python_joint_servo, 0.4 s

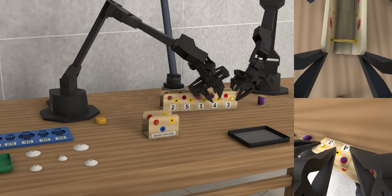R joints 57 30 87 43 50 -140, 257 34 57, -28 54 -79, -21 -84 -50, 28. L joints 50 1 132 43 35 93, 222 157 41, -10 -48 -87, -97 23 -1, 60. Camera 1323 -754 404, -87 41 -26, 43 91 1
right.servo_j([0.999, 0.528, 1.523, 0.753, 0.880, -2.438])
right.gripper.move(0.028)
left.servo_j([0.866, 0.026, 2.310, 0.744, 0.613, 1.620])
left.gripper.move(0.060)

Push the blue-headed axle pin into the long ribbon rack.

right.servo_j([1.013, 0.514, 1.541, 0.754, 0.870, -2.434])
left.gripper.move(0.050)
